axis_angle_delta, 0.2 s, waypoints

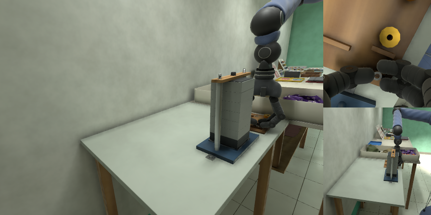R 518 -357 18, 0 1 -100, -99 15 0, 5, tips 0 -15 158, 15 9 159, -15 15 160. Camera 657 305 286, 34 -90 -29, -94 -33 -6

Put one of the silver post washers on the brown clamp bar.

position: 0.2 0.0 1.9; gripper: 0.1; thumb: 0.0 0.2 0.0; index: 0.0 0.1 0.0; middle: 0.0 -0.4 -0.1
